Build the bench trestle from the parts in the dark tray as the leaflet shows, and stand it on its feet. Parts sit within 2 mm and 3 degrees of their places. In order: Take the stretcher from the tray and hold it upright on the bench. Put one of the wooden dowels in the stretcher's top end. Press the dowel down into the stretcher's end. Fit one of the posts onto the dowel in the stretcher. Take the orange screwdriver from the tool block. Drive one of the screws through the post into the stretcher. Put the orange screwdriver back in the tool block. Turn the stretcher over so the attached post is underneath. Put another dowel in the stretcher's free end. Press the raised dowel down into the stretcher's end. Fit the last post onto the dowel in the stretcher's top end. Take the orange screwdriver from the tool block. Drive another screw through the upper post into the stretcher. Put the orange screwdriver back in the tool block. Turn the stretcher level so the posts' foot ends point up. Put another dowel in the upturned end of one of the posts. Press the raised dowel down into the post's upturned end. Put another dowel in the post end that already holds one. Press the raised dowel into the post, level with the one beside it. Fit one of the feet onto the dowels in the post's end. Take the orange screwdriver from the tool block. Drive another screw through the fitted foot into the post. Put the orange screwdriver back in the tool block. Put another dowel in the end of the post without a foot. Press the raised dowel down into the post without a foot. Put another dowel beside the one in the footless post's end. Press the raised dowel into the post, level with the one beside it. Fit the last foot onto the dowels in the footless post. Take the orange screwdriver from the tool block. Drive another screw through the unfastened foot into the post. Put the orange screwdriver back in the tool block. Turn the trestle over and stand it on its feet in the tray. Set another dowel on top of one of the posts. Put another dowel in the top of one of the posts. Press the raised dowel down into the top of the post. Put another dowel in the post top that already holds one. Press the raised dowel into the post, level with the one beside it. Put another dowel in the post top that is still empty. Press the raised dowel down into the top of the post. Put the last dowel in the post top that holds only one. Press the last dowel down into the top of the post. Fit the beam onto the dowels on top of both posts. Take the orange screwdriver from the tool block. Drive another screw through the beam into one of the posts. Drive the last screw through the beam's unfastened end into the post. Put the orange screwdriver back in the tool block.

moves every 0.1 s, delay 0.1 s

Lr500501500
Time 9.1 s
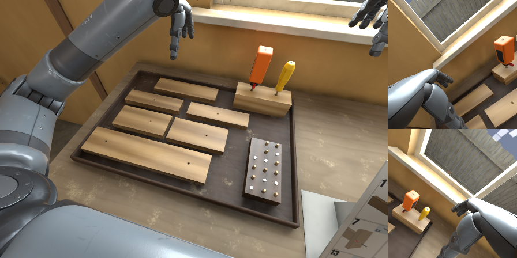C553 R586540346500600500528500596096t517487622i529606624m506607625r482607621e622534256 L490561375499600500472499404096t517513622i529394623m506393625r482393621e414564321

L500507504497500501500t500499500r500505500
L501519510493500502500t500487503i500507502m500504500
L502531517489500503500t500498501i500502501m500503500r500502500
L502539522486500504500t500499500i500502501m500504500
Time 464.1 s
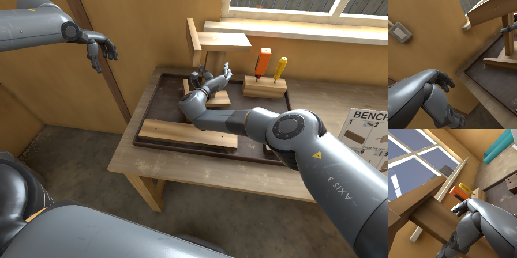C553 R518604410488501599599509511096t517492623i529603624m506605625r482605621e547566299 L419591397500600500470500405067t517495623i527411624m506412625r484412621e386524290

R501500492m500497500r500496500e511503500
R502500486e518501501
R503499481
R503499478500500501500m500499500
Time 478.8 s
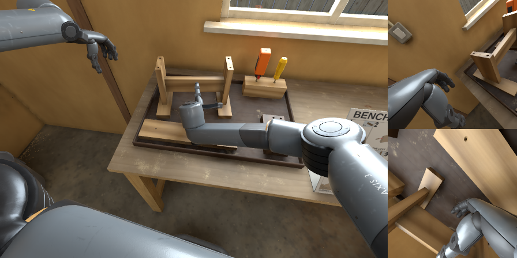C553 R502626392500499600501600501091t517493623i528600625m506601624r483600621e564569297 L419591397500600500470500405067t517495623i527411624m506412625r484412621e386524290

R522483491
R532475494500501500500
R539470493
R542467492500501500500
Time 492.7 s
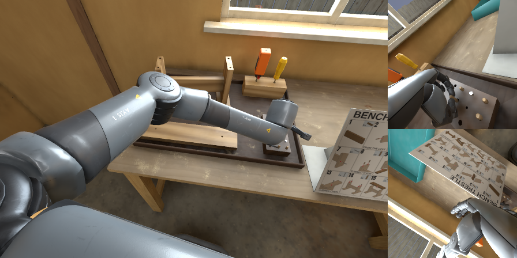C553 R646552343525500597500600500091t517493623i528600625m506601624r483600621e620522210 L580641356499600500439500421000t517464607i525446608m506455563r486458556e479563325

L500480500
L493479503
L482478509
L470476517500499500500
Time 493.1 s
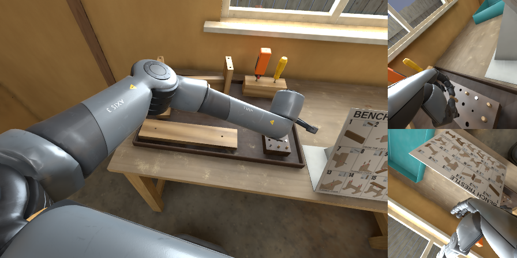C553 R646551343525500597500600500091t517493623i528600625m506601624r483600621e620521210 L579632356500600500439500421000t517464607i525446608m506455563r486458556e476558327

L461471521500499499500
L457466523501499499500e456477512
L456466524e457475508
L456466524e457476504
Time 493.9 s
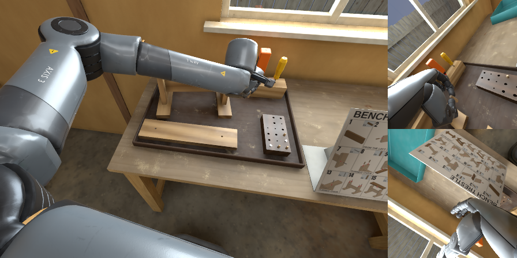C553 R646551343525500597500600500091t517493623i528600625m506601624r483600621e620521210 L544604375501600502441503420000t517464607i525446608m506455563r486458556e442540333

L453474526
L451478526e465485488
L450480527500499499500e468485487
L450483528501499499500e470490486
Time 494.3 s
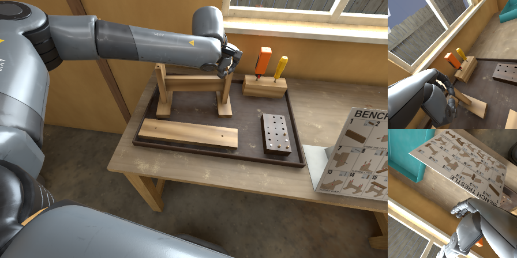C553 R646551343525500597500600500091t517493623i528600625m506601624r483600621e621521210 L523594387502600503441503419000t517464607i525446608m506455563r486458556e426534329

L448487528e474493486
L448491529e477493486
L448495529500499500500
L448500529501499499500
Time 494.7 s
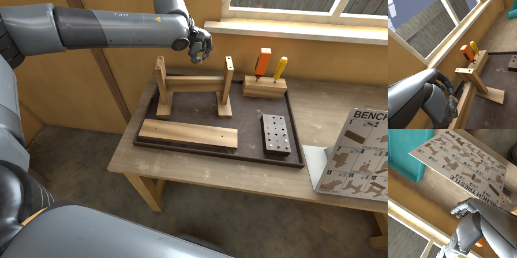C553 R646551343525500597500600500091t517493623i528600625m506601624r483600621e621522210 L501588399503600504442505419000t517464607i525446608m506455563r486458556e414530323

L447504529
L447507528501499500500
L448509528
L456508524501499500500e497503499
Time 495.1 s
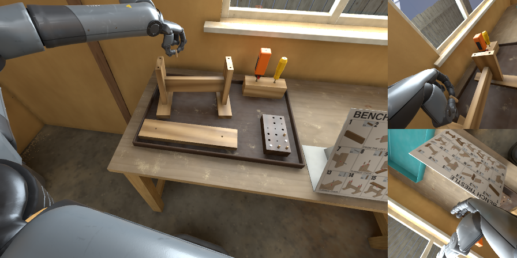C553 R646551343525500597500600500091t517493623i528600625m506601624r483600621e621522210 L481589410504600505443506418000t517464607i525446608m506455563r486458556e408532319

L468506518
L481503510
L491502504
L497500502
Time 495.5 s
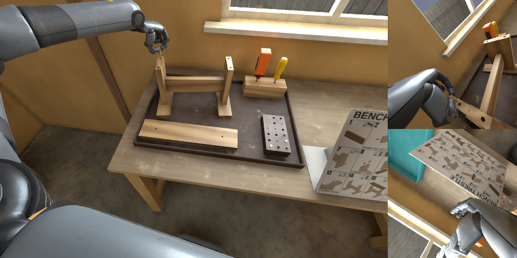C553 R646552343525500597500600500091t517493623i528600625m506601624r483600621e621522210 L464593419504600506443507418000t517464607i525446608m506455563r486458556e407534318

L499499501
hold
hold
L500502500
L501504501499500499500
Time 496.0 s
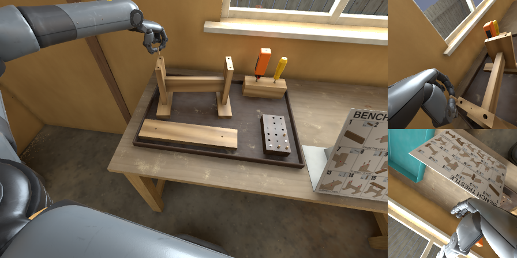C553 R646552343525500597500600500091t517493623i528600625m506601624r483600621e621522210 L463593419504600506444507418000t517464607i525446608m506455563r486458556e407534318

L501506502
L501505502499500500500
L501505501499500500500
L500504500
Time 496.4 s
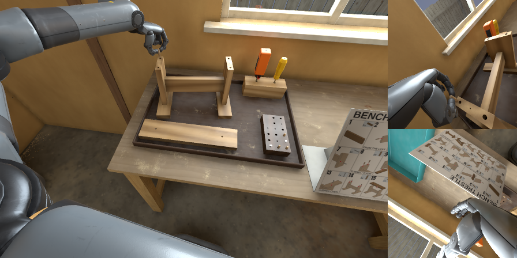C553 R646552343525500597500600500091t517493623i528600625m506601624r483600621e621522210 L463595420504600504444506418000t517464607i525446608m506455563r486458556e408535319

L500504499
L500503499
L500503500
L500504500
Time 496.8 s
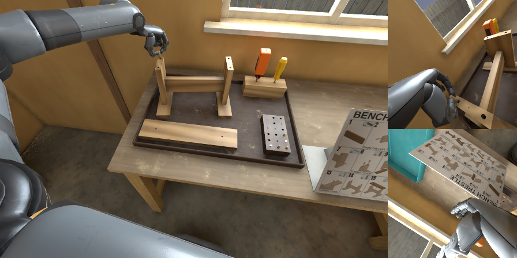C553 R646552343525500597500600500091t517493623i528600625m506601624r483600621e621522210 L463596420505600504444506418000t517464607i525446608m506455563r486458556e408535320

L500504500
L500505500
L500506500
hold
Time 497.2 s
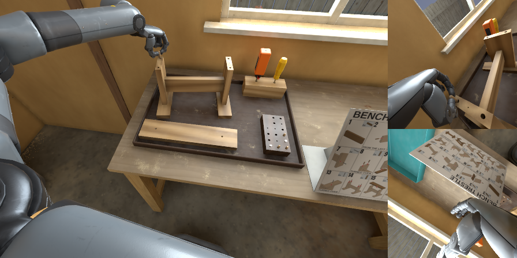C553 R646552343525499597500600501091t517493623i528600625m506601624r483600621e621522210 L463597420505600504444506418000t517464607i525446608m506455563r486458556e408536320

L500504501
hold
Li500504499
hold
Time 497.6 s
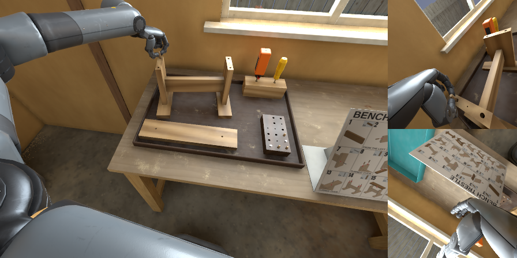C553 R646552343525499597500600501091t517493623i528600625m506601624r483600621e621522210 L463598420505600504444506418000t517464607i525446607m506455563r486458556e408536320

L500502500
hold
Lt501495498
Lt500499500i500499500m500500501r500500501
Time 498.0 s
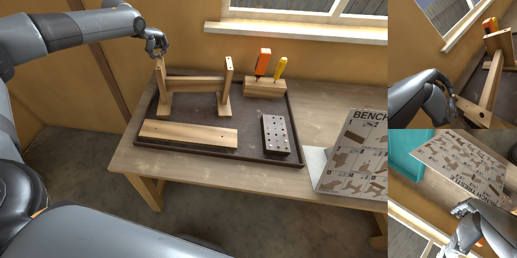C553 R646552343525500597500600500091t517493623i528600625m506601624r483600621e621522210 L463599420505600504444506418000t517463606i524447608m506455563r486458556e408536320

Lt499506502i500493502m500501505r500501505
Lt499512502i501488502m500500506r500502506
Lt500509501i501490501m500500506r500502507
Lm500500506r500501505
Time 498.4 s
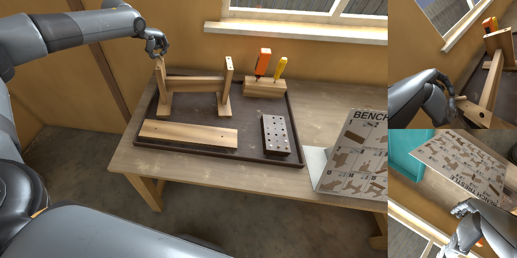C553 R646552343525500597500600500091t517493623i528600625m506601624r483600621e621522210 L463599420505600504444506418000t517464607i525444609m506456566r487458559e408536320

Lm500501505r500500504
hold
L500499500m500500502
L500492499
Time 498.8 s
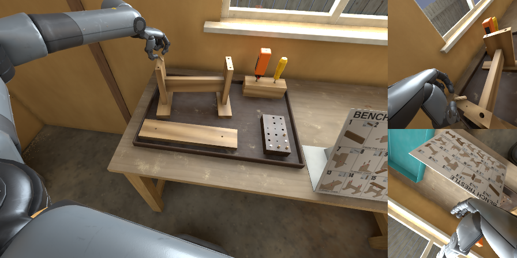C553 R646552343525500597500600500091t517493623i528600625m506601624r483600621e621522210 L463599420505600504444506418008t517471607i525436609m506456574r487460566e408536320

L499487498
L494489496
L490495493
L490499493
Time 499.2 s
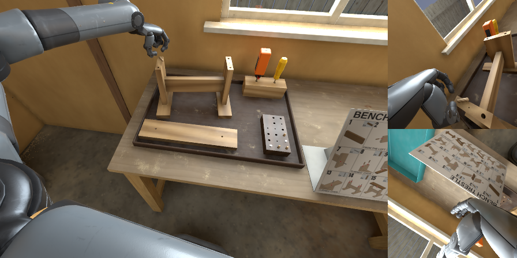C553 R646552343525500597500600500091t517493623i528600625m506601624r483600621e620522210 L462595419505600504444506418009t517471607i525436609m506456575r487460567e407535319

L493501495
L497502497
L499504499
L500507500
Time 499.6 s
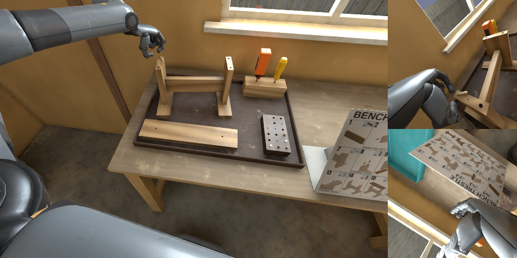C553 R646552343525500597500600500091t517493623i528600625m506601624r483600621e621522210 L459595417505600504444506418009t517471607i525436609m506456575r487460567e404534317

L500509500
L500509500
L500509500
L500509500e502500502
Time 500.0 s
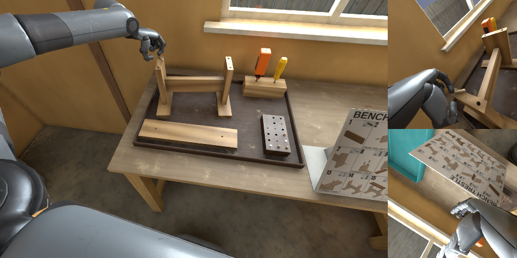C553 R646552343525500597500600500091t517493623i528600625m506601624r483600621e620522210 L459598417504600504444506418009t517471607i525436609m506456575r487460567e404536317

L500508500
L502510499
L502512499i500499501
L503509498
